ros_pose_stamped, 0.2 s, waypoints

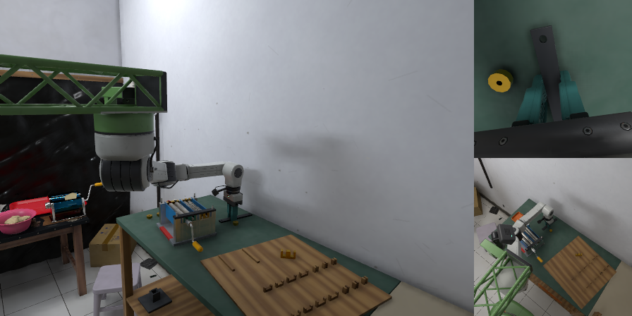R 913 170 13, 0 0 -100, 25 97 0, 21. Base. Camera -2 -701 569, 72 67 -21, 69 -73 4
pose: {position: {x: 0.9128, y: 0.1697, z: 0.0133}, orientation: {x: 0.124, y: 0.992, z: -0.001, w: 0.002}}
gripper: {position: 0.0211}
base: {forward: 0.0000, left: 0.0000, turn_left: 0.000}

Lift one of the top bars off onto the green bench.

pose: {position: {x: 0.9127, y: 0.1698, z: 0.0136}, orientation: {x: 0.119, y: 0.993, z: -0.005, w: 0.000}}
gripper: {position: 0.0301}
base: {forward: 0.0003, left: -0.0003, turn_left: 0.000}
